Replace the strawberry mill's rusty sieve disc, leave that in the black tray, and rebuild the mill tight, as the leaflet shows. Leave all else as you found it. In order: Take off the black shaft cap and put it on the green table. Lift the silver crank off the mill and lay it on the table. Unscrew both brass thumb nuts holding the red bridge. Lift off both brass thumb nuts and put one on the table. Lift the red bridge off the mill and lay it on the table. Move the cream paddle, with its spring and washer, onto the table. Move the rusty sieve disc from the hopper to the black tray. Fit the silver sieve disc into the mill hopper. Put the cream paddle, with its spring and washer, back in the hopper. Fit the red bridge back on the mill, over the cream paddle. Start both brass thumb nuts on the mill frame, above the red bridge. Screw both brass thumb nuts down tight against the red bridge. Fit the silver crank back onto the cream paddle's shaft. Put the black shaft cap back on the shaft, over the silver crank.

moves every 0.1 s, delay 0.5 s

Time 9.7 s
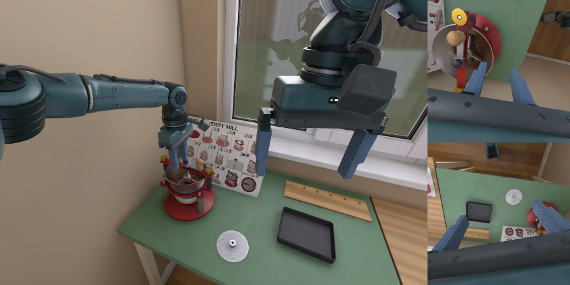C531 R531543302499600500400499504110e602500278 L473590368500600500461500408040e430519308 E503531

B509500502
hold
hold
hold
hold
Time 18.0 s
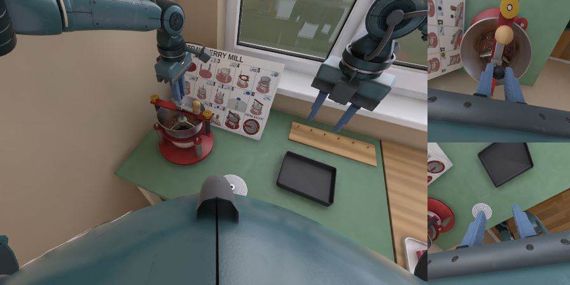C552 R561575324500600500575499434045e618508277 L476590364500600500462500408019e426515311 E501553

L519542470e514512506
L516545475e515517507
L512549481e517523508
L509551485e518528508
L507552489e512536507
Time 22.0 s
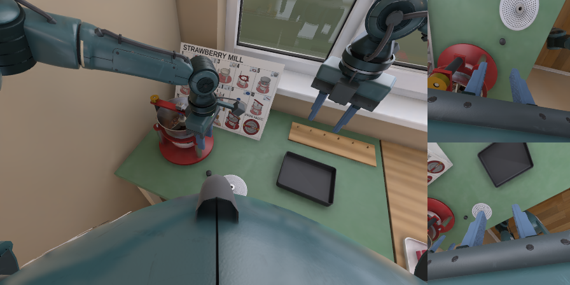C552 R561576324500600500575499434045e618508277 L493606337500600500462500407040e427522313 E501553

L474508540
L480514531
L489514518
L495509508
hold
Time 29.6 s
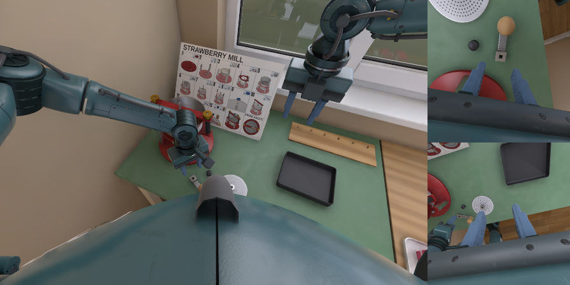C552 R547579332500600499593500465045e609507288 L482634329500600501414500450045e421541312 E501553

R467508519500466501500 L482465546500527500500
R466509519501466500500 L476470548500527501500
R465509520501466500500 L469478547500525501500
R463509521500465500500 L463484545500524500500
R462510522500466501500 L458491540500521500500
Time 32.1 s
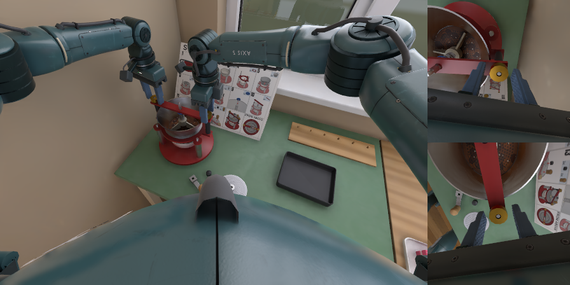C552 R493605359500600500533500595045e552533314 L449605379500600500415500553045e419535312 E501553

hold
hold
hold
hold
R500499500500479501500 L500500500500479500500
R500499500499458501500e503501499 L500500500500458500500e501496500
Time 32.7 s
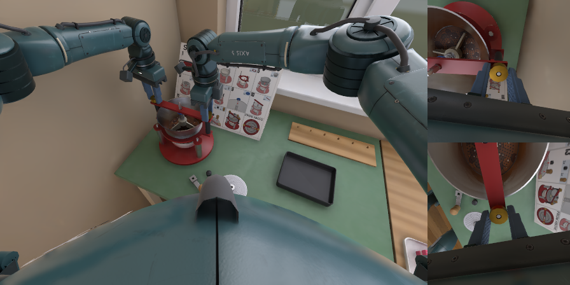C552 R493605359500600500533500595029e551533314 L449605379500600500415500553029e419535312 E501553

R500499500499449500500 L501500500500449500500
R500499500499449500500 L500500500501449500500
R500499500499448500500e500502501 L500500500501448500500e500497500
R500499500499448500500 L500500500501448501500
R500499500499449500500 L500500500500449501500
R500499500499449500500 L500500500500449500500
R500499500499448500500 L500499500500448500500e502496500
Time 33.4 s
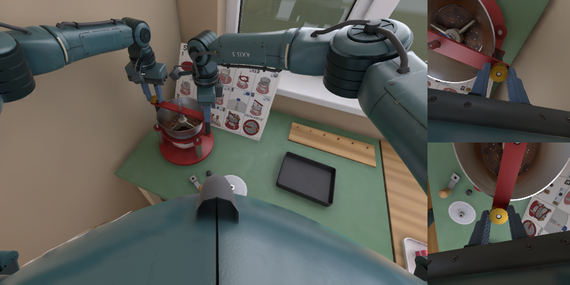C552 R493606359500600501477499597029e552534314 L449606379500600499400500499028e419535312 E501553

R500500500499449499500 L500499499501449501500
R500500500499449499500 L500500500501449501500
R500499500499448499500 L501500500501448500500e502496501
R500499500499448499500 L501500500501448500500
R500499500499452499500 L501500500501452500500
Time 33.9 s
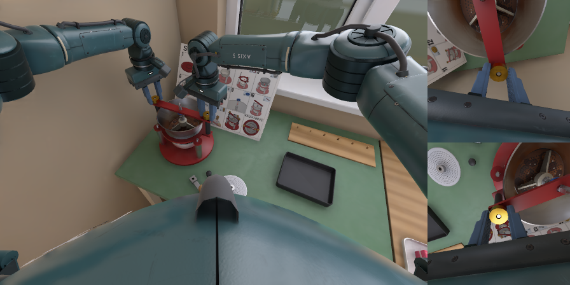C552 R493606359499600501408499539029e553536314 L449606379500600500442500419028e420534312 E501553

R500499500500470500500 L500500500501470500500
R500500500500488500500 L500500500500488500500
hold
hold
R500500500500500500510 L500500500500500500510
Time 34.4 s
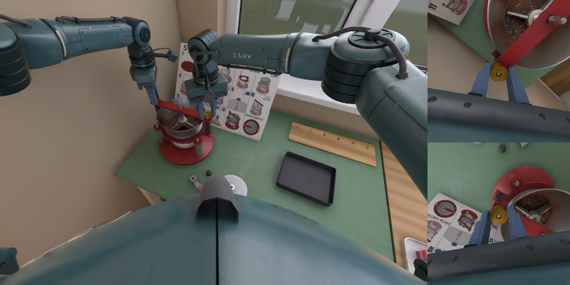C552 R493605359500600500410500457029e553536314 L449605379500600500522500402028e421531312 E501553

R500500500500500500508 L500500500500500500509
hold
hold
R500500500500504500500 L500500500500504500500
R500500500500523500500 L500500500500523500500
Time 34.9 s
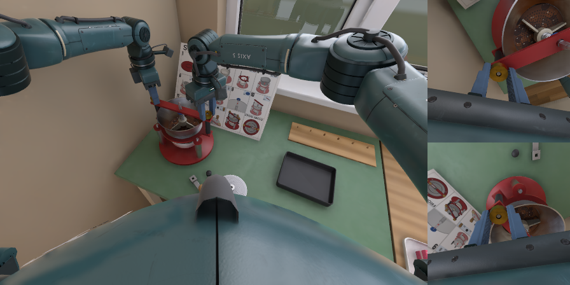C552 R493605359500600500425500434029e552537314 L449605379500600499547499412028e421531312 E501553

R500500500500543500500 L500500500500543500500e501499501
R500500500501554500500 L500500500500554500500
R500500500501555499500e498494500 L500499500500556500500
R500500500500557500500 L500500499499557500500
R499500500500556500500 L500500500499556500500
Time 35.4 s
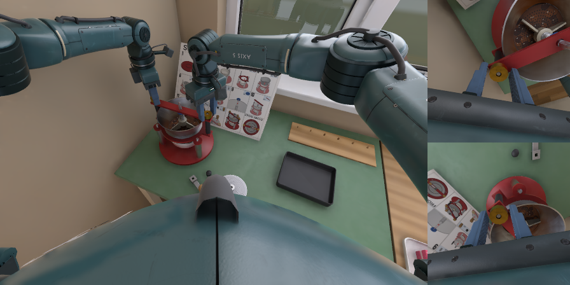C552 R493605359500600500421500438037e552537314 L449605379500600500542500409037e420532312 E501553

R500500500500556500500 L500500500499556499500e499502499
R500499500501556500500 L500500500499556499500
R500499500501556500500 L499500500500556500500
R501500500500556500500 L500500500500556500500
R500501500500557500500e500500499 L500500500499557500500e500501500
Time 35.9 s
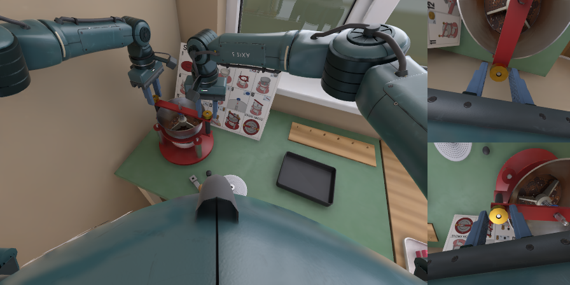C552 R493605359500600500405500531037e552535314 L449605379500600500449500414037e420533312 E501553

R500500500501557500500e498494500 L500501500499556500500
R500500500501556500500 L501500501500555499500
R500500500500556500500 L500500500500556499500e499501501
R500500500500556500500 L500499500499557500500
R500500500500556500500 L500500500499557500500
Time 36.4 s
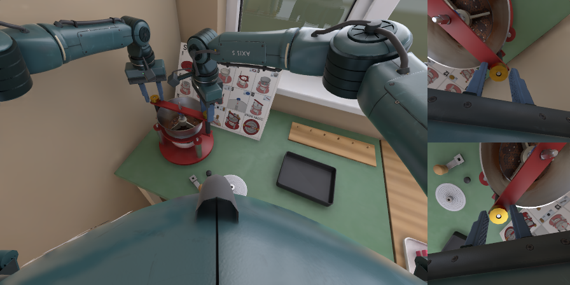C552 R493605359500600500467500594037e552534314 L449605379500600500401500489037e419534312 E501553

R500500500501557500500 L501501500500557500500
R500500500501552500500 L500500500500552500500e498499499
R500500499500534500500 L500500500500534500500
hold
hold
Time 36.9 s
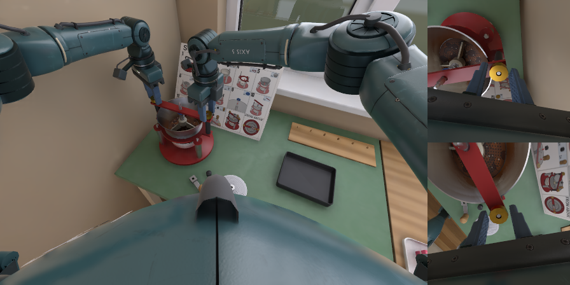C552 R493605359500600500563500577037e551532314 L449605379500600500439500579037e419535312 E501553

R500500500500500499484 L500500500500500500484
hold
R500500500500500500500
hold
hold
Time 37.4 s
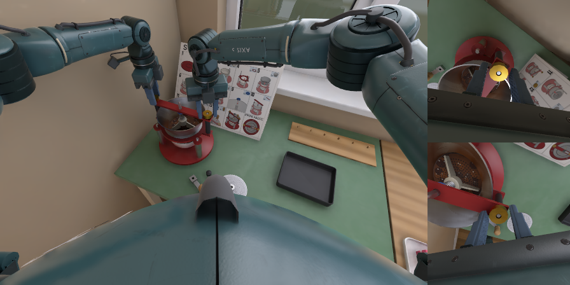C552 R493605359500600500598500517037e551530314 L449605379500600500505500600037e419535311 E501553

R500500500500500500493
R500500500500500500504
hold
R500500500500496500500 L500500500500496500500
R500500500500477500500 L500500500500477500500
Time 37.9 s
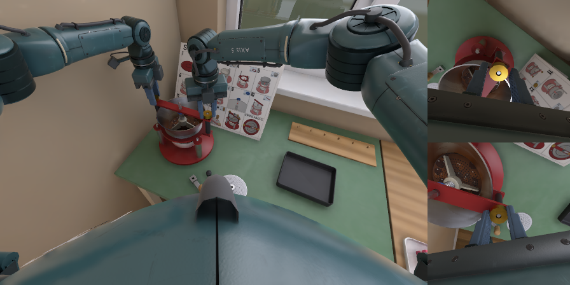C552 R493605359500600500599500517027e550530314 L449605379500600500505500600037e419535311 E501553

R500500500500456500500 L500500500500456500490
R500500500499446500500 L500500500500446500500e500497501
R500500500499444500500 L500500500501444501500
R500500500499444500500 L500500500501444501500
R499500500499444500500e500504500 L500500499501444501500e500497500
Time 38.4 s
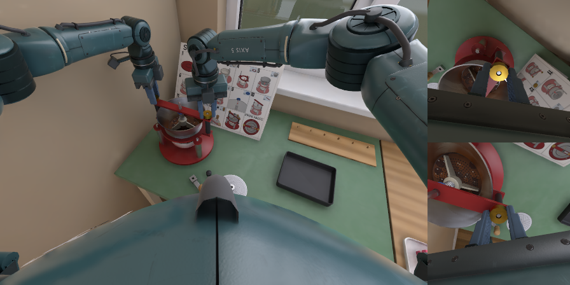C552 R493605359500600500598500519027e550530314 L449605379500600500504500600029e419535311 E501553

R499500500499444500500 L500500499501444501500
R499500500499443500500 L500500499501443501500
R499500500499443500500 L501500499501444501500e501496500
R499500500498444500500 L501500499501444501500
R499500500498444500500 L501500499500444501500
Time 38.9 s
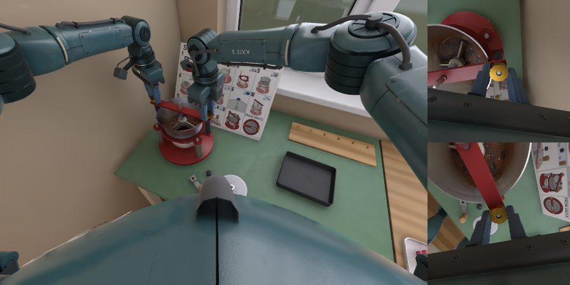C552 R493605359500600501536499593027e552532314 L449605379500600499417500556029e419535312 E501553

R499500499499444500500 L501500499500444500500
R499500499499444500500e501502500 L501500499500444500500e503494501
R499500499499444500500 L501500499500444501500
R500500499498444500500 L501500499500445501500
R500500499498444500500 L501500500500444500500
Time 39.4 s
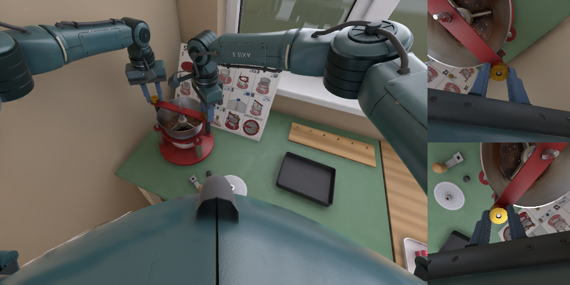C552 R493605359500600501447499585027e552534314 L449605379500600500406500467029e419534312 E501553

R500500499499443500500 L501500500501443500500e501496500
R500500499499447500500 L501500500501448501500
R500500500499466500500 L501500500501466501500
hold
R500500500500498500500 L501500500500498500500
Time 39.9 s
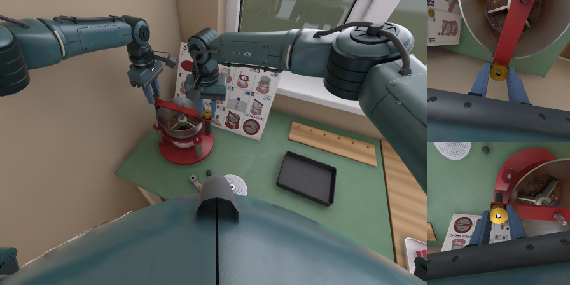C552 R493604359500600500401500488027e553535314 L449604379500600500489500401029e420532312 E501553

hold
hold
R500500500500500500510 L501500500500501500510
L501500500500501500508
hold
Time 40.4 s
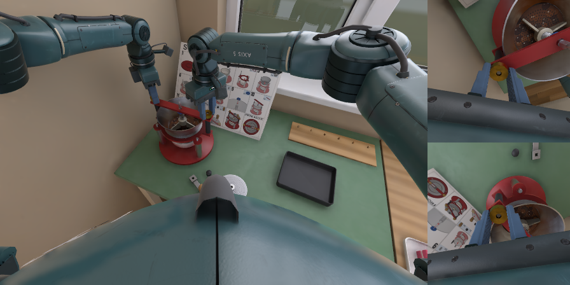C552 R493604359500600500425500434027e553536314 L449604379500600499548500412029e421531312 E501553

hold
R500500500500504500500 L500500500500504500500
R500500500500523500500 L500500500500523500500
R500500500500543500500 L500500500500543499500e499499500
R500500500500554500500 L500500500500554499500
R500500500500557500500 L500500501500556500500
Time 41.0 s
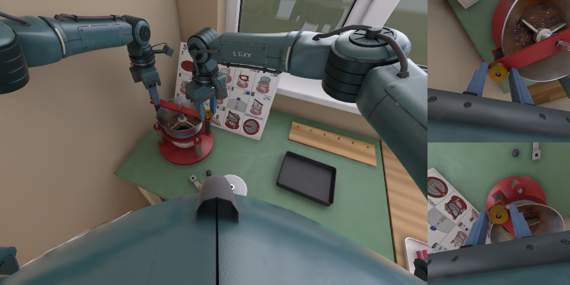C552 R493604359500600500425500434037e553536314 L449604379500600499548500412037e421531312 E501553

R500500500500556499500 L499501500499556500500
R500500500500556499500 L499500500499556500500
R500500500501557500500 L500500500499557500500e500501499
R501500500501556500500 L500500500500556500500
R501500500501556500500e499495500 L500500500500556499500
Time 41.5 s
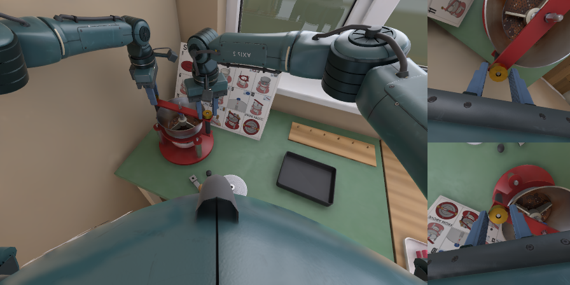C552 R493604359500600500400500490037e552535315 L449604379500600500487500401037e420532312 E501553

R500500500501556500500 L500500500499556499500e499502499
R499500500500556500500 L500500500499556500500
R500499500500556500500 L501499500499557500500
R501500500500556500500 L500500500499557500500e500502499
R500500500501556500500 L500501500500556500500
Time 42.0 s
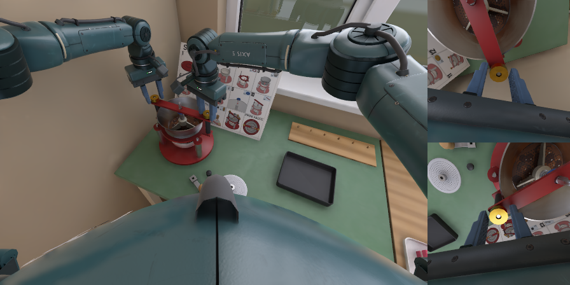C552 R493605359500600500432500573037e552535314 L449604379500600500413500450037e420533312 E501553

R500500500501556500500 L500500500500555500500
R500500500501557500500 L500500500499556500500e500501500
R500500500500557500500 L500500500499557499500
R500500500500553500500 L501500500499553499500
R500500500500533500500 L500500500500533500500
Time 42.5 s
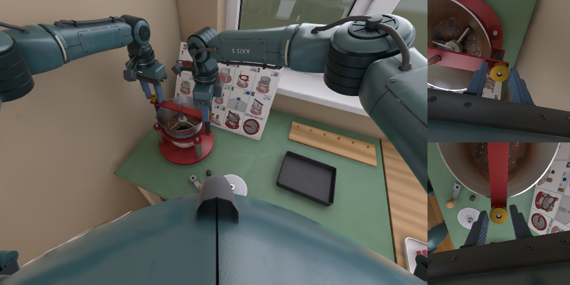C552 R493604359500600500537500593037e551532314 L449604379500600500418500557037e419535311 E501553

R499500500500513500500 L500500501500513500500
hold
R500500500500500500484 L500500500500500500484
hold
hold
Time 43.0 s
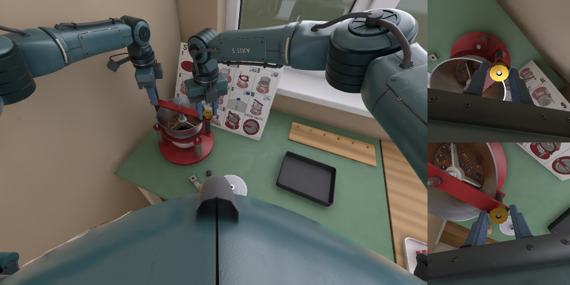C552 R493604359500600500596500528037e551531314 L449604379500600499494501600037e419536311 E501553

L500500500
R500500500500496500500 L500500500500496500500
R500500500500477500491e500501500 L500500500501477500492e500496500
R500500500500456500500 L500500500501456500504
R500500500500446500500 L500500500501446501500
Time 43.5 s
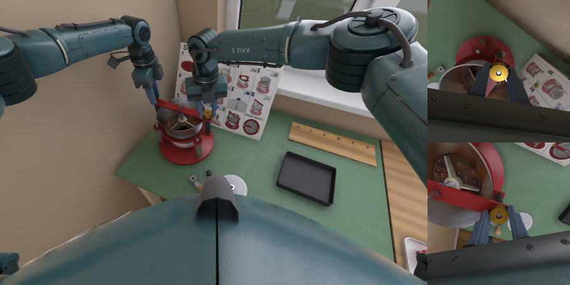C552 R493605359500600500599500517029e551531314 L449604379500600500506501600028e419536311 E501553

R500500500500444500500 L500500500501445501500e500498500
R500500500499444500500 L500500500501444501500
R500500500499443500500e499503500 L500500500501443500500e501495500
R500500500499444500500 L500500500501444501500
R500500500499444500500 L500500499501444501500
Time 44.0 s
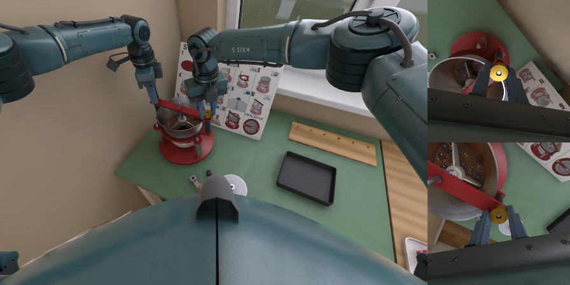C552 R493604359500600500588500547029e551531314 L449604379500600500473500596027e419535311 E501553

R500500500499443500500 L501500499501443501500
R500500500499444500500e500503501 L501500499501444501500e501496500
R500500500499443500500 L501500499500443501500
R500500500499443500500 L501500499500444501500
R500500500499444500500e500502501 L501500499500444501500e502495500
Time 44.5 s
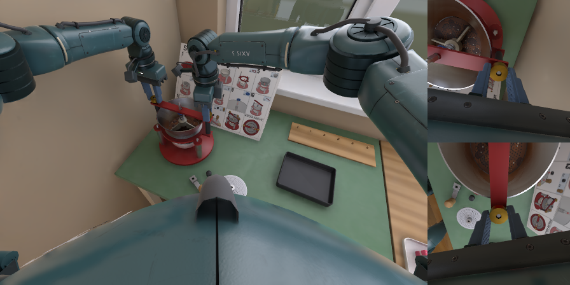C552 R493605359500600501506499600029e552533314 L449605379500600499404500528027e420535312 E501553

R500500500499443500500 L501500500501443501500
R500500500499444499500 L501500500501444501500
R500500500499444499500 L501500500501444500500e502495501
R500500500499444500500 L501500500501444500500
R500500500500446500500 L501500500501446500500
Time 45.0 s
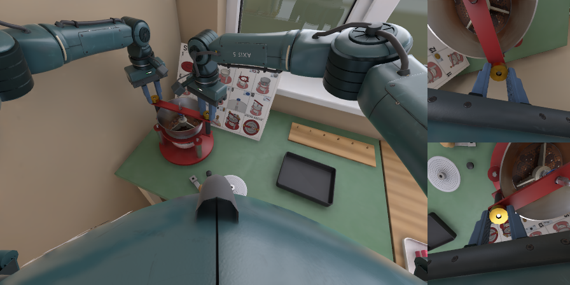C552 R493605359500600501412499548029e553535315 L449605379500600500434500425027e420533312 E501553

R500500500500466500500 L501500500501466500500
R500500500500487500500 L501500500500487500500
hold
hold
R500500500500500500510 L501500500500500500510
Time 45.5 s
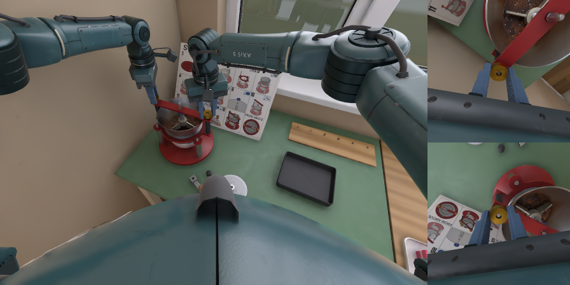C552 R493604359500600500409500459029e553536315 L449604379500600500519500402027e420531312 E501553

R500500500500500500508
hold
hold
R500500500500504500500 L500500500500504500500
R500500500500523500500 L500500500500523500500
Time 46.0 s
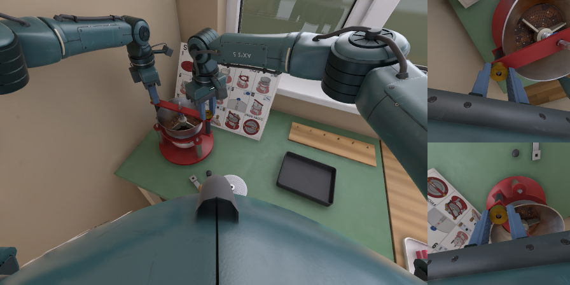C552 R493604359500600500425500434029e553536314 L449604379500600499548499412027e421531312 E501553

R500500500500543500500 L500500500500544500500e500501501
R500500500500554500500 L499500500500554500500
R500500500500557500500 L500500500500557500500
R500500500500556500500 L500500500499556500500e500503500
R500500500501556499500e499495500 L500500500499557499500
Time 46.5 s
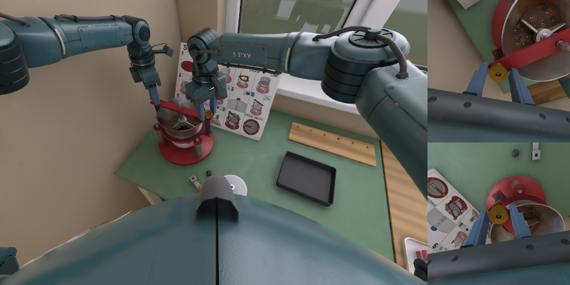C552 R493604359500600500424500435037e553536314 L449604379500600499547499412037e421531312 E501553

R500500500501557499500 L500500501499557499500
R500500500501557500500 L499501500500556500500
R500500500500556501500 L500500500500556500500
R500499500500556500500e501500500 L500500500499556500500e500501500
R500500500500557500500 L500500500499557500500
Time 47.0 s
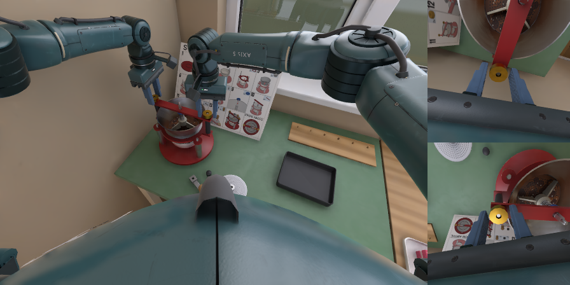C552 R493604359500600500405500530037e552535314 L449604379500600500449500414037e420532312 E501553

R500500500501557500500e498493500 L501500500499557500500e500502500
R500501500501556500500 L500500500499556500500
R500499500500555500500 L500499500500556499500
R500499500500556500500e499499500 L500500500500556499500e499499500
R500500500500557499500 L500501500499557500500
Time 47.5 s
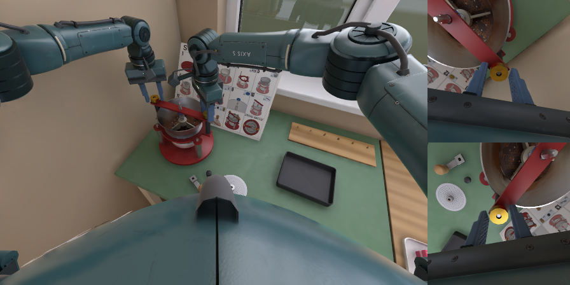C552 R493605359500600500466500594037e552535314 L449605379500600500401500488037e419534312 E501553

R500500500501556499500e496495500 L500500501499556500500
R500500500501553500500 L500500500500552500500
R500500500500534500500 L500500500500534500500
hold
R500500500500502500500
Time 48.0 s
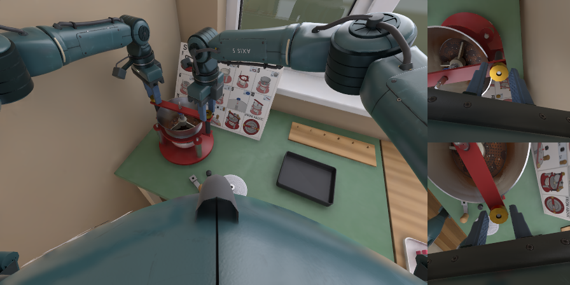C552 R493604359500600500563500577037e552532314 L449604379500600500439500579037e419535311 E501553

R500500500500500500484 L500500500500500500484
R500500500
hold
hold
R500500500500496500500 L500500500500496500500
